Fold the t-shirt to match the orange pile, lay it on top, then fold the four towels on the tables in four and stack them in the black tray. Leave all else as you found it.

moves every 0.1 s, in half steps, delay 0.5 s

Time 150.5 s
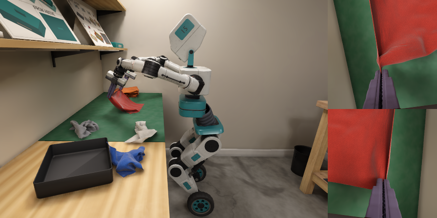C517 R409578625453587488412453506002e497521683 L404578557455587518588547494002e483521488

hold
hold
R490512501 L490512501
R480524503501500498500 L480524503
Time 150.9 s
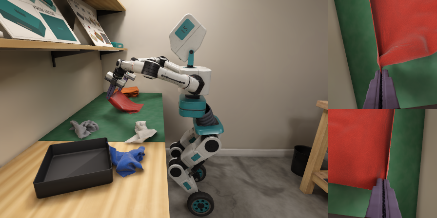C517 R408579625452587488413452506002e496521683 L403579557454587518588548494002e483521488

R471536502 L471536502501500498500
R469540501499500497500 L469542501
R467546502 L467546502501500498500
R466550504499502497500 L464548503499500497500
R466552504 L464550503499500497500
R467550502501500498500 L467550502501500498500
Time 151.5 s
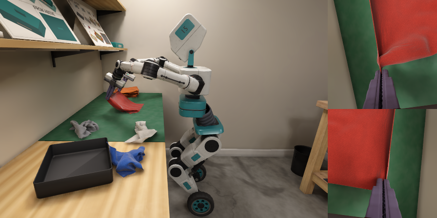C517 R406581625452587489412453506002e495523682 L401581558454587518588548494002e482523489

R471546502501500498500 L472548500501500498500
R474542501499500497500 L474544501
R478538502 L478538502498500499500
R484530500 L483528502
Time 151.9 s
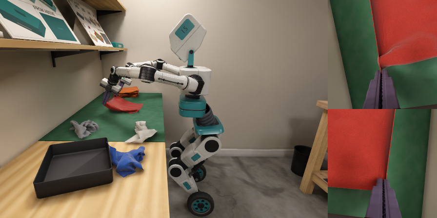C517 R399591626454588488411455507002e490528677 L394591558456588518589545494002e478528494

R492516502 L491516500500500500500
R497504501
hold
hold
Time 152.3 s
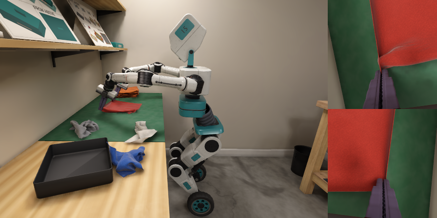C517 R393601626456589489410457507002e486535672 L388601558458589518590544494002e474535500

R500500500501500498512 L500500500501500498512
hold
hold
hold
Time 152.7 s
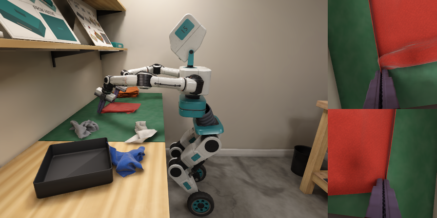C517 R390606627456589488410457507002e485538670 L385606559458589518590543494002e473538502

hold
hold
hold
hold
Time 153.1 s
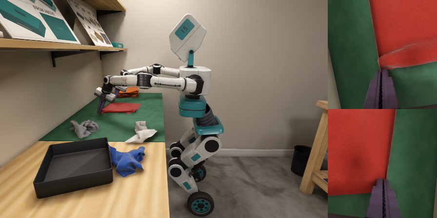C517 R390606626457590489410458506002e485538669 L385606559459589519590542494006e473538502

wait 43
R496500500499500502500 L497500501499500502500
R493500501 L493500501
R493500501 L493500501499500502500
R492502498501500503511 L493500501499498502511
R489500499 L491500500501498503500
R488500500501500503516 L488498500501500503515
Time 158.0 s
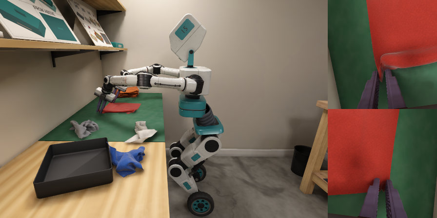C517 R390606626457590489410457507014e485538669 L385606559459589518590543494014e473538502

R486498501500498504500 L487498499500500504500
R488498500500498504500 L485492503501500507517
R483492502501500507500 L483488502501500507500
R484482500501500507503 L486480501
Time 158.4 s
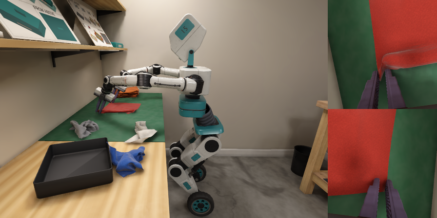C517 R388606626455589489410456507014e485538669 L383606559457589518590544494014e473538503

R493470501501500503500 L495470502
R504460500499500497500 L504460500501500498503
R515448497499500493500 L515450497500500496500
R524446498500500491503e507464499 L524448498498502492500e507464499
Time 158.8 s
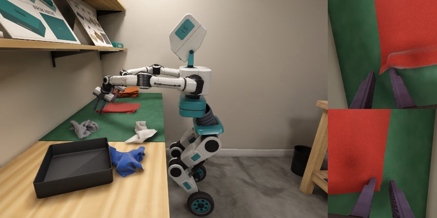C517 R385605627453587488412453506030e484539668 L380605559454587518588548494031e473539504

R531456497499500490500 L531456499497504489500
R544472499498500487500 L540470497493510487500
R559484501500500484500 L553484495490518485500
R576488499499500481500 L566490496488524484500
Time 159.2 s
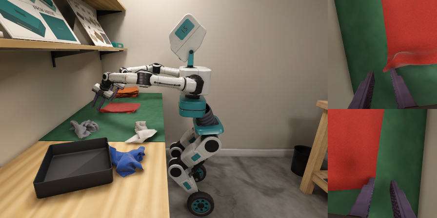C517 R385598627452587488412453506033e484536667 L380597559454587518588548494034e473536505

R591492498499500481500 L579492494486526483500
R598494497498500483500 L585494495486526483500
R600496497499500481500 L585496495486526483500
R598498497499500481500e528482536 L582498498488524484500
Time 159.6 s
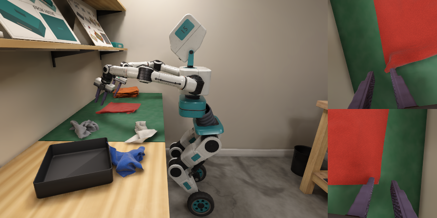C517 R393589626460591488408460506036e486530669 L388589558462591517591540488034e474530504

R591500498498500483500e526482531 L574500498491524483500
R583504496498500483500e522492526 L568504501493524484500
R575512496500500484500 L562510505494522485500
R571518496499500486500 L556516506496520486500
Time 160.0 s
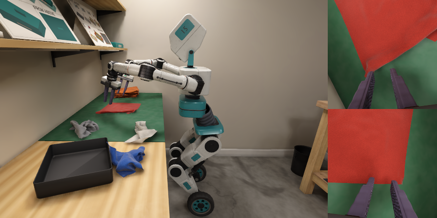C517 R413587626471595487404472507036e491526678 L405587557476596514590527466034e477526499

R568520497500500488500 L554522510498520487500
R562524496500500488500 L550524512497518489500
R558526496500500488500 L548526513497516489500
R552526497499500490500 L543528513499516490500e496506503
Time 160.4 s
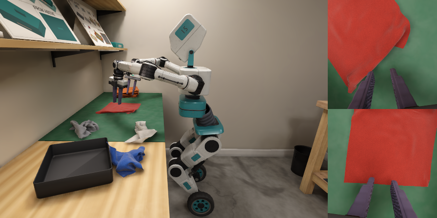C517 R432588625483598486402484507036e497523685 L421588557489599510585515449034e479524495

R548526497499500490500 L539526513498516492500e497502505
R543526497499500490500 L533524511498514492500
R539524496499500493500 L528522511499512493500
R526516499500500496500 L520516509500508496500
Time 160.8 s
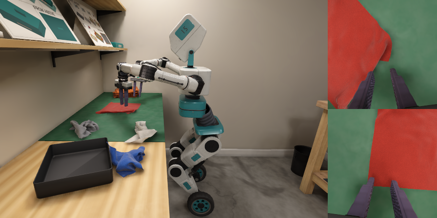C517 R446592624491599486401492507036e501524690 L432592559499600509578507437034e479526493

R512506500 L510508503
L502502501
L500500500
hold
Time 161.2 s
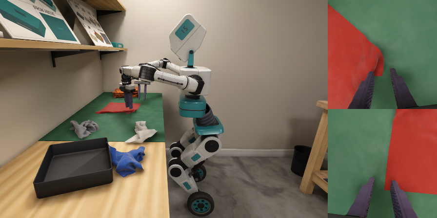C517 R456598623498599485400499507036e503526693 L440598562506600507570501429034e478527494

R496504503 L498504499
R489514503 L496514500
R481522505498498499500 L494522499
R477526508 L491526500
R477526508 L491528500
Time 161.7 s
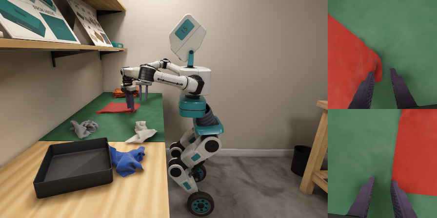C517 R458599623499599485400500508036e503527694 L442599563507599507568500427034e478528494

R480524507e492504493 L491524500498502499500
R486518504 L494516499
L498508499500500500500
R497502501
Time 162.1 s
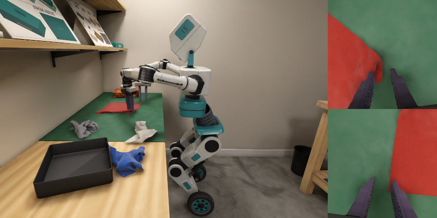C517 R457601624499599485400500507036e502528693 L442601563507599507568500427034e477529495

hold
hold
hold
L500500500
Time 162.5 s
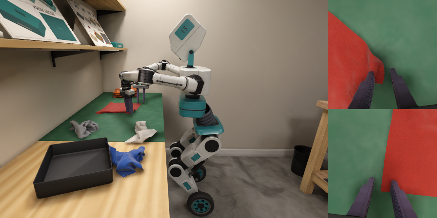C517 R452607625500599485400501507036e501530692 L440606563508599506568499426034e476532496

R501502498 L500504500
L500506500
R500502500 L500506500
R500504500 L500508500
hold
R497502501500500500493 L499508502500500500493
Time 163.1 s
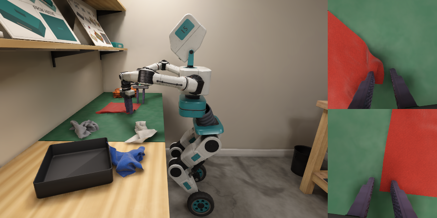C517 R452607626500599485400501507036e501530692 L440607562508599506568499427034e476532496

R495504502 L498508503
R491504500500500500485 L494508506498500499486
R488502500 L493508508
R490504501501500498483 L493508508499500497481
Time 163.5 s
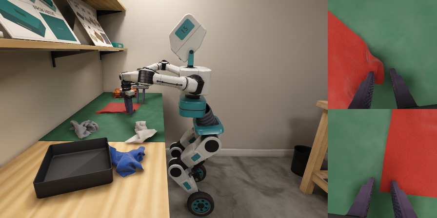C517 R452608625499599485400500507036e500530692 L440608562507599507568500427034e476532496

R492502502 L497508505
R488504500500500500493 L495508504498500499493
R487504499500500500493 L493508508500500500493
R491504500500500500495 L495508504501500498495
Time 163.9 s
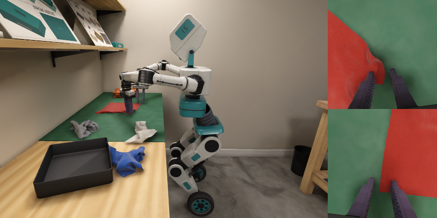C517 R451608625499599485400500507030e500530692 L439608563507600507568500427032e476532496

hold
R496504500
hold
hold
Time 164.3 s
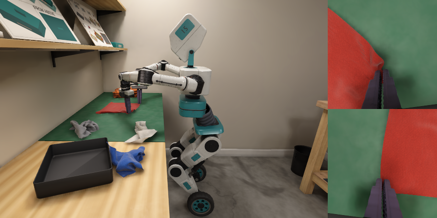C517 R449608626500599485400501507002e499531691 L438608565507600507568500427003e475533498

hold
R496496500 L499502502
R497490501499500502510 L499494502498502499510
R498486499501500503508 L500490500499500502508
R502488501503500502525 L503490499500500504524
R507494499509500505500 L506494494499500506500
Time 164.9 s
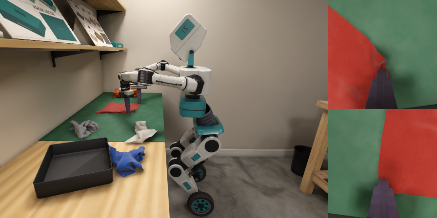C517 R448608626500599485400501507000e499531690 L437608565508599507568500427000e475533499

R510498499510502506528 L508498491499500506526
R513500498510502506500 L510500487501500507500
R513500501510500503500 L510500490501500507500
R509500500506500501500 L506500494
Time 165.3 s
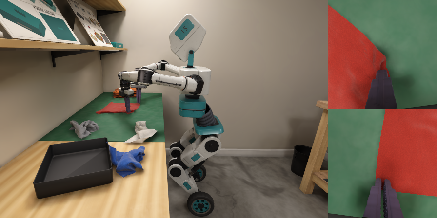C517 R448606626499599486400500507010e499530690 L437606565507600507568500427001e475532499

hold
hold
hold
hold
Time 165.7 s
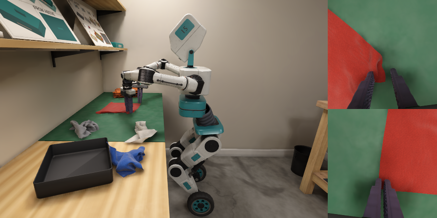C517 R450605625495600493400496507008e499527689 L439606563502600506568504427036e477531495

R493506501499500497495 L505504491496500500500
R485510498500498496490 L510506483492500498500
R482510499501498494500 L511508481489500499500
R484510500501500494500 L511508481491500500500
L506504490494500499500
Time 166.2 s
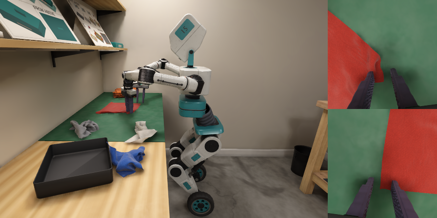C517 R451605626495600495400495507038e499527689 L440606563501600506568504427036e477530494

R496502500
hold
R500500500
hold
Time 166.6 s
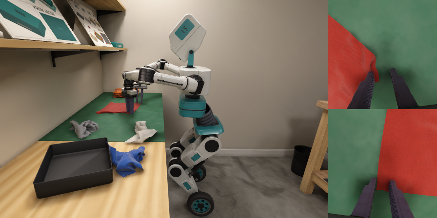C517 R449606625497600495400497506028e496528686 L441607560501600502568501427036e477530494

R500502500 L502504501
L502506501
R500504500 L500508500
L500508500
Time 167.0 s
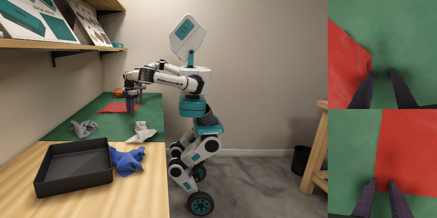C517 R447608625499600495400500507028e495528685 L442607558502600498568498427036e477530494

hold
R500504500500500500490
R496504500498500499490
R493504501498500499490 L501506498
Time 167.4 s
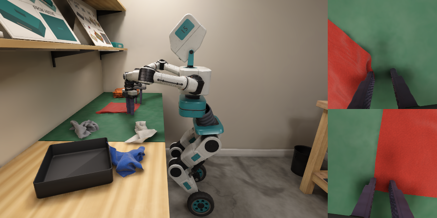C517 R447608625499600495400500507028e495529685 L442608558502600498568498427036e477530494

R490504501500500500500
R488504500
R488504500500500500491
R487504502500500500491
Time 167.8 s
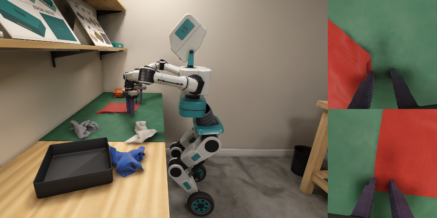C517 R447608625499600495400499507028e495529685 L442608558501600499568498427036e477530494

hold
R495506502500500500495 L501506498500498500500
L508506498498486499500
L516506493499474497500
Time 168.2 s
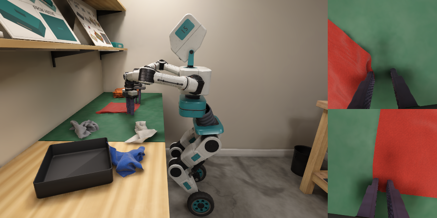C517 R446608625500600495400500507018e495529685 L442608558501600499568498427036e477530494

L521506491499468497500
R497504501 L522506489499466497500
L519508490499466497500
L519508490499466497500
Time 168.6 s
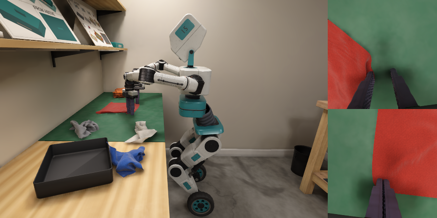C517 R445608626500600495400501507002e494529684 L442608558501600499570499428036e477530494

L522508489497466496500
L522508489497466496500
L520508488497466496500
L519508490497466496500
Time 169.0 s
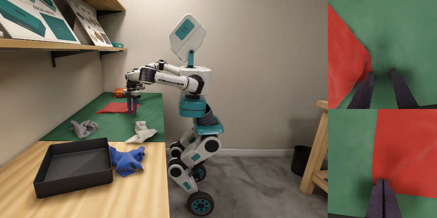C517 R445608626500600495400501507002e494529684 L446608557501600500584499446036e478529491

L519508490497466496500
R497506501 L519508490497468496500
L514508492499480497500
R496504500
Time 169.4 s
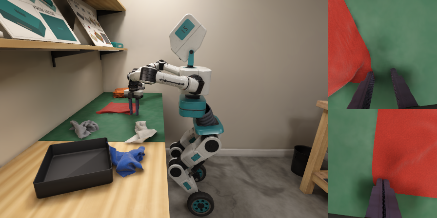C517 R445608626500600495400501507002e494529684 L449608556501600500595499469036e480529489

hold
R497504501 L505508496
hold
hold
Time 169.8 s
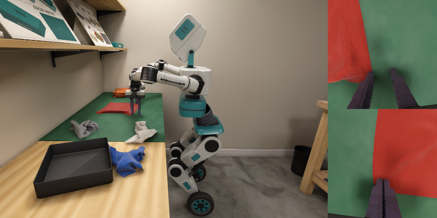C517 R445608626500600495400500507002e494529684 L452608555500600500600500491036e481528487

L501494498499500497500
L505488496497500496497
L501484498499498497500
L495488502501498498494
L478492502
L466498504501500498500
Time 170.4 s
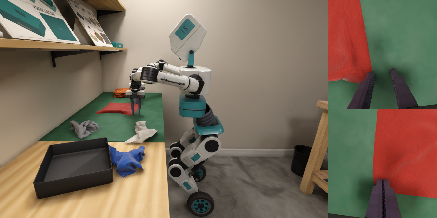C517 R445608625500600495400501507002e494529684 L453608555500600501600500492036e481528486

L458502506503500499500
L458502506
L473500503
L490500501500500500497
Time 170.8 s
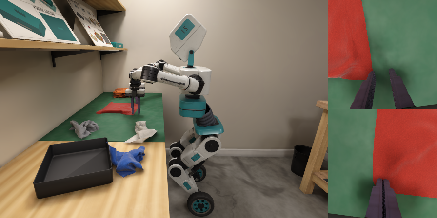C517 R445608625500600495400501507002e494529684 L453605555502600500600498493030e482527486

hold
L500502500500500500497
L500502500500500500497
hold
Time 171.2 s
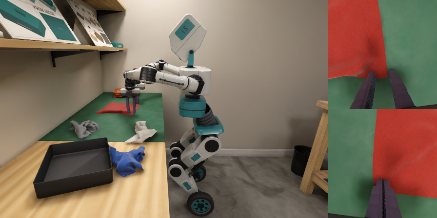C517 R445608625500600495400501507002e494529684 L444605556502600502600498493030e480528490

hold
L496506503501500503500
L495510504
L495512504501500503500
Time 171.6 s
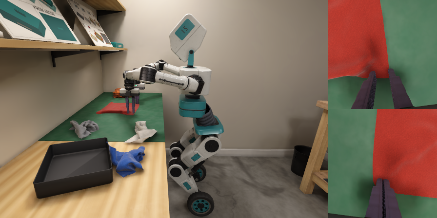C517 R445608625500600495400501507002e494529684 L443605556503600502600498493027e479528490

L494510506501500503500
hold
L497502501502500501500
hold
hold
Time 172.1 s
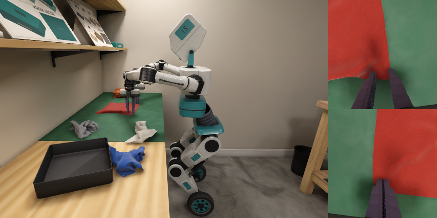C517 R445608625500600495400501507002e494529684 L443606556501600502600499493027e479529490

L500502500
L500504500
L500504500
L500504500
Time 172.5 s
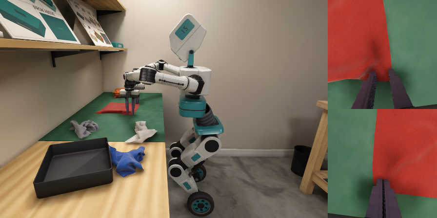C517 R445608625500600495400501507002e494529684 L442607557500600503600500493027e479529490

L500504500
L500504500
L500506500500500500490
L497506501500500500490
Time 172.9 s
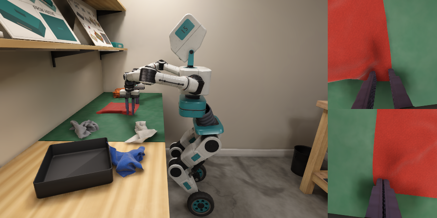C517 R445608625500600495400501507002e494529684 L442608557500600503600500493027e479530490

L493506501500500500490
L490506501500500500493
L488506500500500500491
L486506501500500500491
L486506501
hold
